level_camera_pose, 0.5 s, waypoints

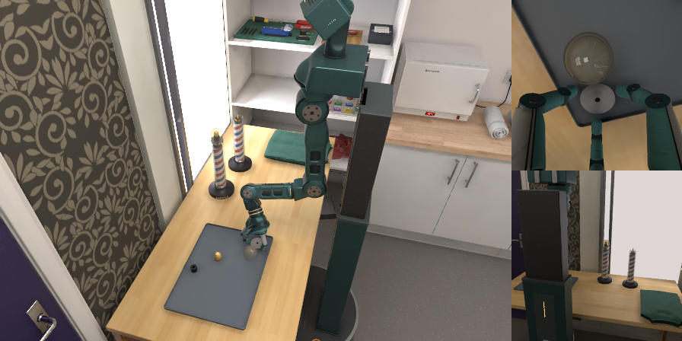R -4 1240 1018, 0 100 0, -45 0 89, 68, tips 0 -42 153, 36 21 153, -37 22 152. Base. Camera 1271, -1 64 77, 100 1 0
R499810504500600500455500589068t500500500i500500500m500500500 B500500500

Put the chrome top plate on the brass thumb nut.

R499813505500600501455499589054t500509500i492496500m507496500
